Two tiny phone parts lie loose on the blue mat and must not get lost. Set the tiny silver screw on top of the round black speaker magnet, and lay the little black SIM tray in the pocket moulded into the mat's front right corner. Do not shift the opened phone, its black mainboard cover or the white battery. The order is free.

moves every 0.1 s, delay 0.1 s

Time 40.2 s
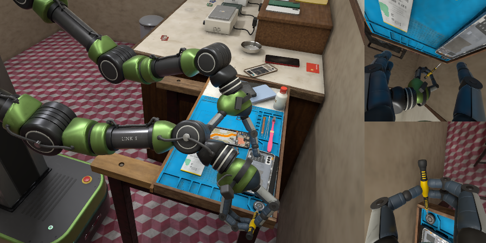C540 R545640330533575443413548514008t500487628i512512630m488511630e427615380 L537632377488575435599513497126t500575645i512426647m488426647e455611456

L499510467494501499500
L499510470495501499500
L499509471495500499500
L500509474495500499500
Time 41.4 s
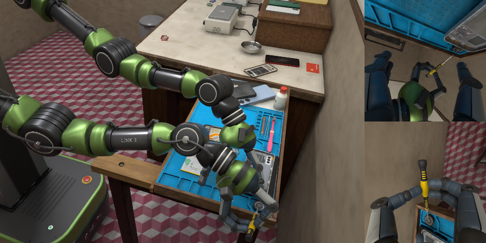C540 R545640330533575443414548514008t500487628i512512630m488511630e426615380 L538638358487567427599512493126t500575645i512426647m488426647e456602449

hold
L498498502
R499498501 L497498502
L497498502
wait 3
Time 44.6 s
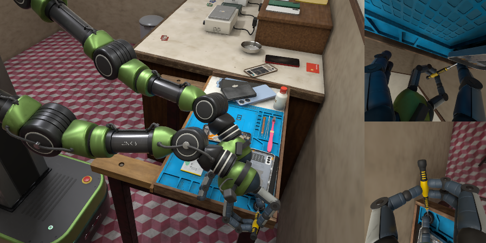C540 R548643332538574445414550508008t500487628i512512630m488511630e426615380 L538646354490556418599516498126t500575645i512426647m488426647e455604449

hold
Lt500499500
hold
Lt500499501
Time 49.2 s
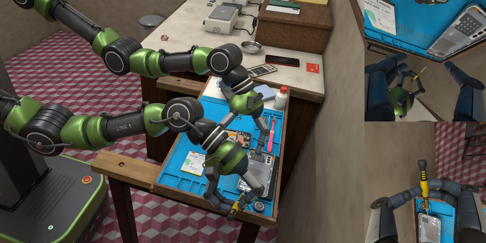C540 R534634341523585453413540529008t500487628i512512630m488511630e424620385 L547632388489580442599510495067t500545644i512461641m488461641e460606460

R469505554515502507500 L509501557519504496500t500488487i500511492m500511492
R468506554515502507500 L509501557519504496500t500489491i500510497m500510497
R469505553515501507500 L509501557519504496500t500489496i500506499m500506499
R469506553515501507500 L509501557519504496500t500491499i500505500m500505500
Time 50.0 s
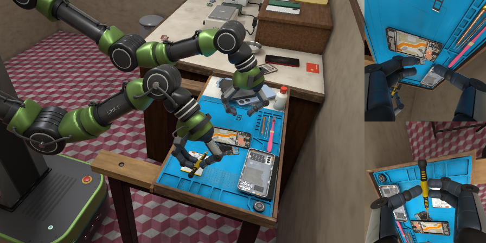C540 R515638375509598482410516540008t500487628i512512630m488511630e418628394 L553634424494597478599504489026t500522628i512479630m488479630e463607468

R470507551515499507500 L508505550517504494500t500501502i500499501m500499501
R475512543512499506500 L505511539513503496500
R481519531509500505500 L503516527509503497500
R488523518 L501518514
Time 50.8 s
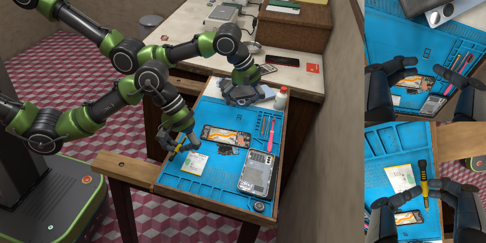C540 R504647394500600499409500541008t500487628i512512630m488511630e413633398 L556642442499600498599500484026t500522630i512479630m488479630e461613472

L499512500
L498509500
hold
hold
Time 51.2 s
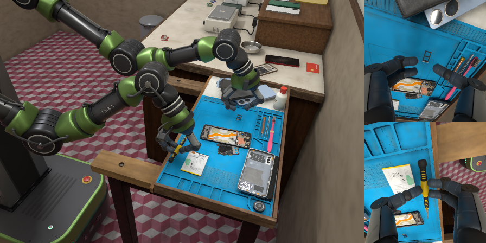C540 R504648394500600499409500541008t500487628i512512630m488511630e413634398 L556646442499600498599500484026t500522630i512479630m488479630e461614472

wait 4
R499500499 L499499499
hold
hold
L499498499
hold
hold
R500504500500500499500 L500505500
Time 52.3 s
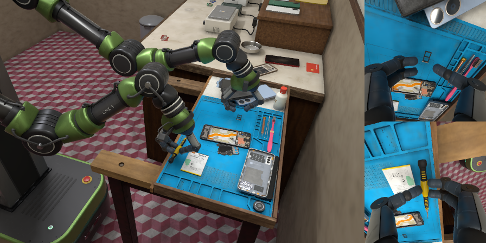C540 R504648393500600499409500541008t500487628i512512630m488511630e413634398 L556646441499600498599500484026t500522630i512479630m488479630e461614472

R500509500 L500512500
R500513500 L500519500
R499514500 L499521500
R499513500 L499518500500500499500
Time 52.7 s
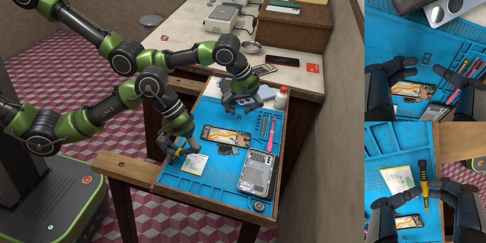C540 R505651393501600499409501541008t500487628i512512630m488511630e412635398 L557650441499600498599500484026t500522630i512479630m488479630e460615472

R499510500 L499514500
R499506500 L499509500
R499503500
hold
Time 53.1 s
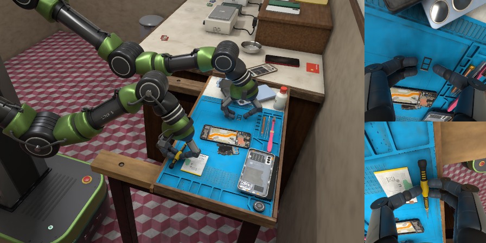C540 R505654393501600499409501541008t500487628i512512630m488511630e410636398 L557654441500600498599499484026t500522629i512479630m488479630e459617473

hold
hold
Rt500505498i500495497m500495497 Lt500496500i500504500m500504500
Rt500502499i500498499m500498499 Li500505500m500505500
Rt500499500i500501500m500501500 Lt500496500
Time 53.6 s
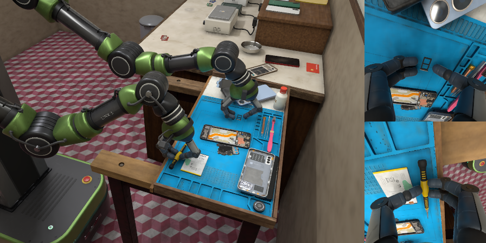C540 R505654393501600499409501541008t500487629i512512630m488511630e410636398 L557654441500600498599499484025t500521629i512480630m488480630e459617473

Rt500498500i500502500m500502500 Lt500496500i500505500m500505500
Rt500497500i500503500m500503500 Lt500496501i500505500m500505500
Lt500496501i500505500m500505500
Lt500496501i500505500m500505500
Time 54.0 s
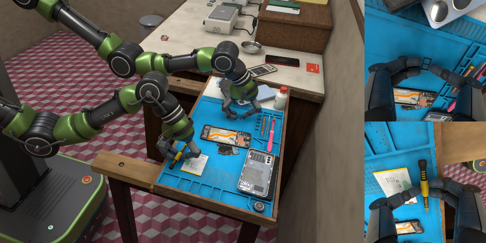C540 R505654393501600499409501541013t500484629i512515630m488514630e410636398 L557654441500600498599499484012t500515629i512486630m488486630e459617473

Rt500500499 Lt500496500i500505500m500505500
Lt500496500i500505500m500505500
Lt500500501i500500499m500501500
Lt500498499i500501499m500502499
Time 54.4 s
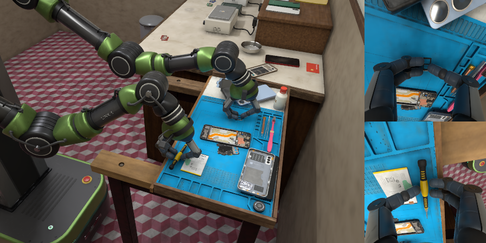C540 R505654393501600499409501541015t500483628i512515630m488515630e410636398 L557654441500600498599499484006t500513630i512490631m488490631e459617473

Rt500500501i500501500m500502500 L498502500t500497498i500502498m500502498
R499498500 L498501500
R499492500 L498499500t500496498m500503498
R499484500 L499496500
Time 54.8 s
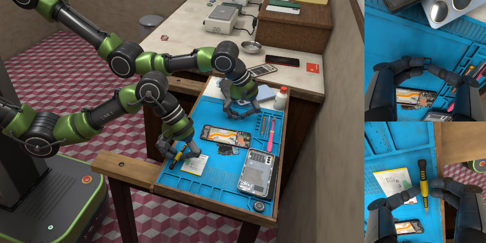C540 R505654393501600499409501541016t500483629i512516630m488516630e410636398 L557654441500600498599499484006t500513629i512490630m488489631e459617473

R499472499 L499494500
R498463497501500500500t500499500 L499492500
R495457488501501500500 L499492500
R491458476501503500500 L498493500
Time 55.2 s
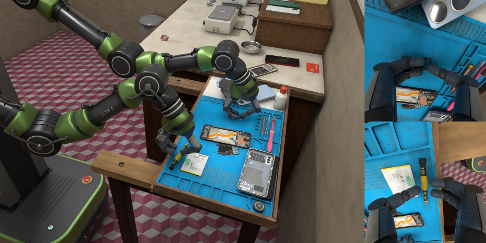C540 R505646393501600500409501541016t500483629i512516630m488516630e413633397 L557653441500600498599500484006t500513629i512490630m488489631e460616473

R485467458500505500500 L498493500
R480480442500507500500 L498493500
R476490430500509501500 L499493500
R475495425500509501500 L499492499501500501500
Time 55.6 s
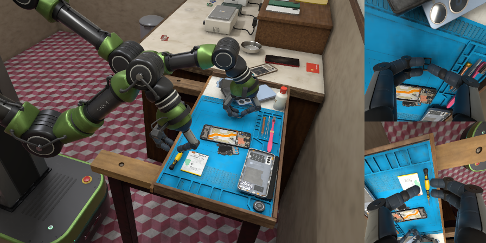C540 R501636380501600500411501546017t500482629i512516630m488517630e414632390 L557651441500600498599500484006t500513629i512490630m488489631e460616473

R474496424500510501500 L499491500
R474497424500510500500 L499491500
R474497424500510500500 L499490500500500500500
R474497425500510500500 L499489500
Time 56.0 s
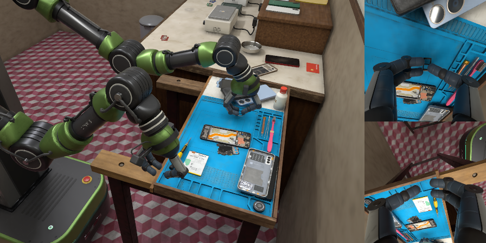C540 R493635357500600501416500555017t500482629i512516630m488517630e411633379 L557649441499600499599501484006t500513629i512490630m488489631e461614472

R476497431500509500500 L499488500
R479497440500508500500 L499489500
R484497453 L498490500
R488498466499504500500 L498492501
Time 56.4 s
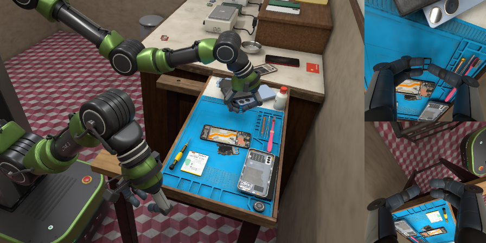C540 R486635336501600501422500563017t500482629i512516630m488517630e409633370 L557646441499600498599500484006t500513629i512490630m488489631e461613472

R492498480
L499497501
hold
hold
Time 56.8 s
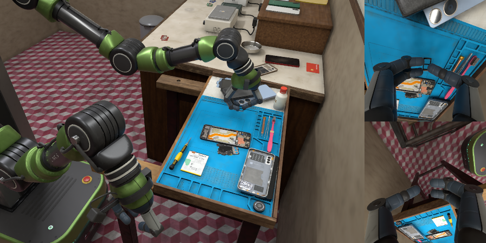C540 R484634329501600500424500565017t500482629i512516630m488517630e408633368 L557644441499600498599500484006t500513629i512490630m488489631e461613472

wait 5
R499500501
hold
hold
R500499501
hold
hold
L495499496
L490499490500501500500
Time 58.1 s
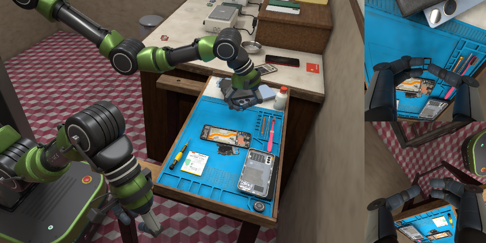C540 R484635329500600500424500565017t500482629i512516630m488517630e408633368 L557644441499600498599501484006t500513629i512490630m488489631e461613472

L481499479500502500500
L473498469500503500500i500502499m500504497
L464497459500504500500
L458497450500505500500
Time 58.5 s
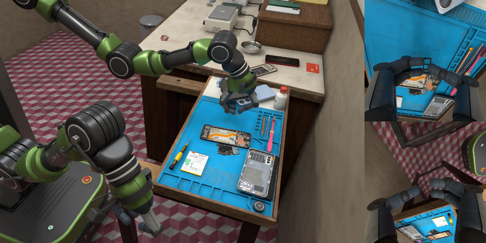C540 R484635329500600500424500565017t500482629i512516630m488517630e408633368 L551644435499600498598500482006t500513629i512490630m488489631e459616470

L453497445501506500500
L450497442501506500500
L449497441501506500500
L449497441500506500500
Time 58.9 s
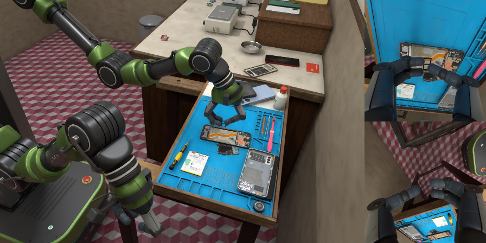C540 R484635329500600500424500565017t500482629i512516630m488517630e408633368 L535643415500600499597500476006t500513629i512490630m488490630e450622460

L449497441500506500500
L449496441500506500500
L449497441500506500500
L449497441500506500500
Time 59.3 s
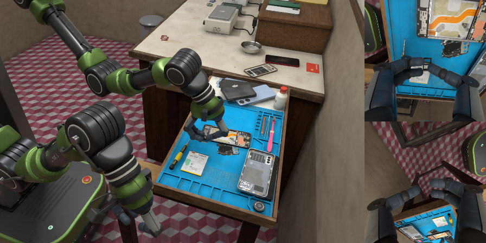C540 R484635329500600500424500565017t500482629i512516630m488517630e408633368 L520643397500600500595500470006t500513629i512490630m488490630e442623452

L450497442500506500500
L451498443500506500500
R499499501 L457502450500505500500
L464508459500504500500
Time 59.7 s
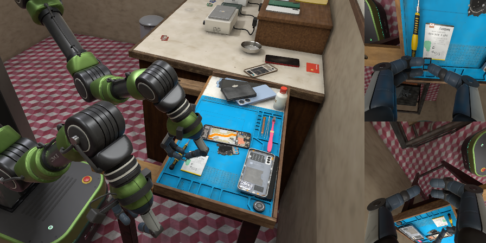C540 R484635329500600500424500565017t500482629i512516630m488517630e408633368 L505642379500600500593500464006t500513629i512490630m488490630e435623443

L477513474
L487516487
L495513496
hold
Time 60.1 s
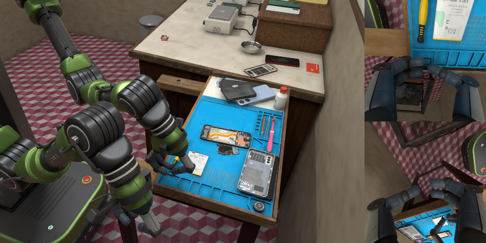C540 R484635329500600500424500565017t500482629i512516630m488517630e408633368 L499646372500600500592500462006t500513629i512490630m488490630e432623441

hold
hold
Lm500503499
hold
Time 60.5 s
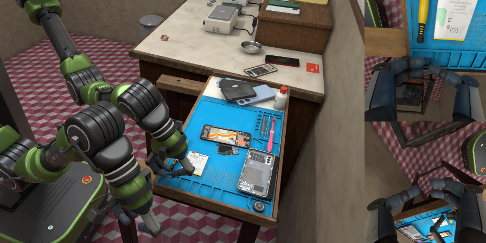C540 R484635329500600500424500565017t500482629i512516630m488517630e408633368 L499648372500600500592500462006t500513629i512490630m488490630e432623441

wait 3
L500499502
hold
hold
L499504502
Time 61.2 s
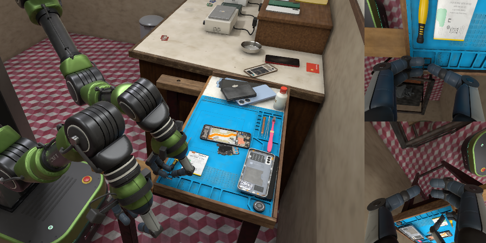C540 R484635329500600500424500565017t500482629i512516630m488517630e408633368 L500648372500600500592500462006t500513629i512490630m488489630e432623441

L498508502
L498511502
L499511502
L499510501
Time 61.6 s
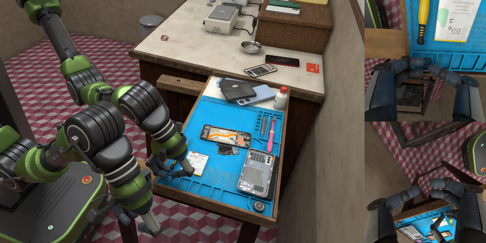C540 R484635329500600500424500565017t500482629i512516630m488517630e408633368 L499650373500600500592500462006t500513629i512490630m488489630e431624442

L500509501
L499508501
L499508501
hold
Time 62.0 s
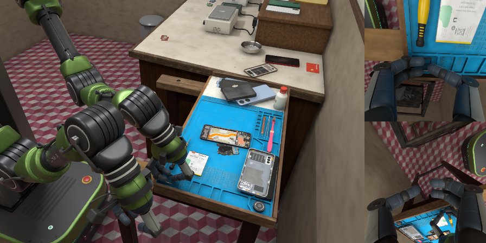C540 R484635329500600500424500565017t500482629i512516630m488517630e408633368 L499653373500600500592500462006t500513629i512490630m488489630e430626442

hold
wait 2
L500500502
Lt500498499i500501500m500502499
Lt500500501i500501500m500501500
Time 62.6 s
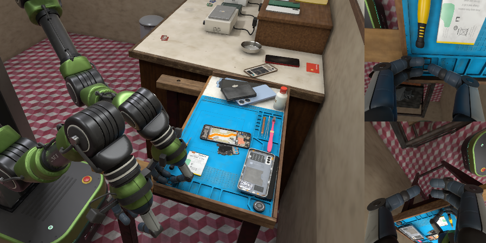C540 R484635329500600500424500565017t500482629i512516630m488517630e408633368 L499654373500600500592500462006t500513629i512490631m488489630e430626443

Lt500502500i500498500m500498500
Lt500503500i500497500m500497500
Lt500505500i500495500m500495500
Lt500504500
L499500501i500496501
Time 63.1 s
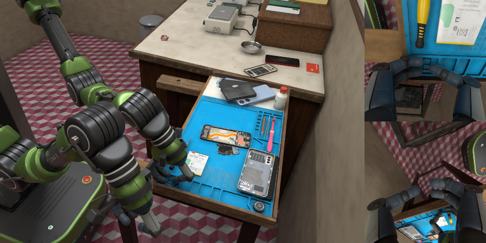C540 R484635329500600500424500565017t500482629i512516630m488517630e408633368 L499654373500600500592500462011t500516629i512488630m488487630e430626443

Li500497501m500497501
L499497501t500502501i500497501
L499491501i500497501m500497501
L500484502t500502501
L500476502t500500501m500499500
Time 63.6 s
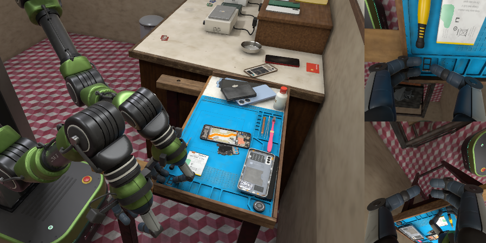C540 R484635329500600500424500565017t500482629i512516630m488517630e408633368 L499654373500600500592500462016t500518629i512485630m488484630e430626442

L502467506t500499500
L505459511m500501500
L508452516i500501500
L509451519
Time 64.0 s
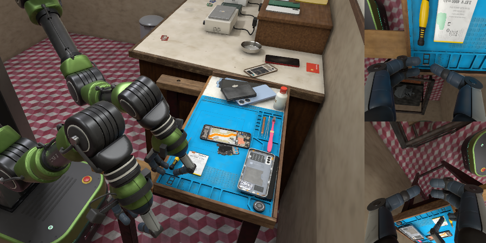C540 R484635329501600500424500565017t500482629i512516630m488517630e408633368 L500643374500600500592500462017t500518630i512484631m488484631e433622441

L508456519
L507464516
L505476511
L502486506
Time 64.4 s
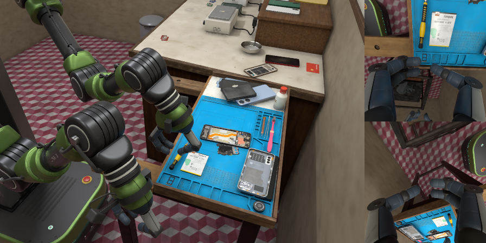C540 R484635329500600500424500565017t500482629i512516630m488517630e408633368 L503631380500600500592500462016t500517630i512484631m488484631e437619441

hold
hold
hold
hold
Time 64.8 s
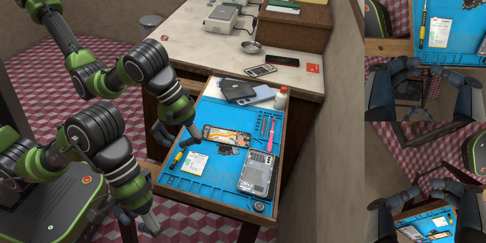C540 R484635329500600500424500565017t500482629i512516630m488517630e408633368 L503628380500600500592500462016t500517630i512484631m488484631e437618441

hold
hold
hold
hold
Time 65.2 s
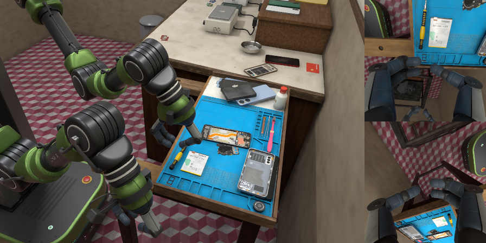C540 R484635329500600500424500565017t500482629i512516630m488517630e408633368 L503628380500600500592500462016t500517630i512484631m488484631e437618441

hold
hold
hold
hold
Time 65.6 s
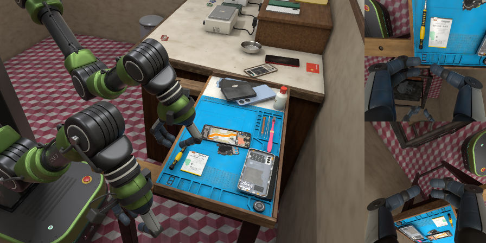C540 R484635329500600500424500565017t500482629i512516630m488517630e408633368 L503628380500600500592500462016t500517630i512484631m488484631e437618441

done
